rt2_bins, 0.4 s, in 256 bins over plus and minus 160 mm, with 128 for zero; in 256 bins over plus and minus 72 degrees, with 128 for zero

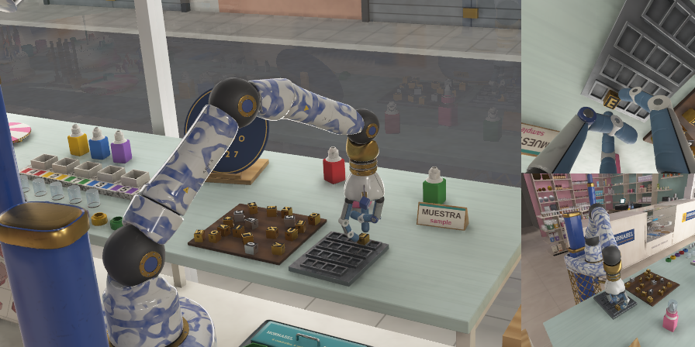R 548 -274 45, 1 1 -100, 20 98 1, 38, tips 0 28 103, 23 13 146, -23 14 147. Base. Camera -1085 -830 938, 83 41 -39, 41 -91 -9

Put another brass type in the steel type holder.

0 121 162 143 128 129 116 186 128 128 128 128 128 128 128 128 128 128 128 128
